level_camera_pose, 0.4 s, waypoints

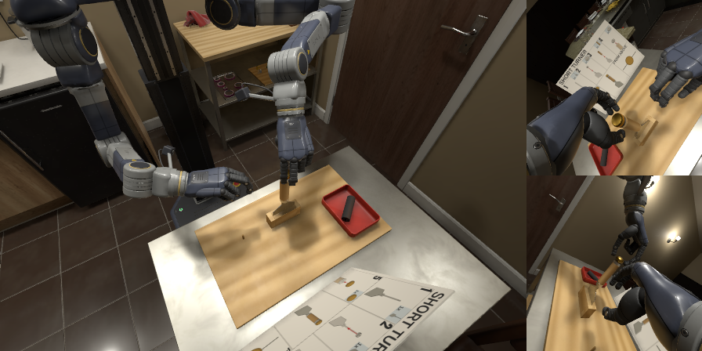R -85 545 381, 57 82 5, 82 -57 7, 44, tips 15 17 125, 24 76 126, 6 76 126, -10 40 66, -21 39 60. L 37 483 397, 0 100 0, -9 0 100, 37, tips 15 -21 124, 24 -72 125, 6 -73 126, -10 -40 66, -22 -39 59. Base. Camera 1521, -3 78 62, 100 4 0
R479636345557582505582443507044t500500500i500500500m500500500r500500500l500500500 L509621349500600500491500600037t500500500i500500500m500500500r500500500l500500500 B500500500

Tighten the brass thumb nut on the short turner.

R479636345557582505582443507045r500499499l501500499 L509621349500600500424500565037l500500499
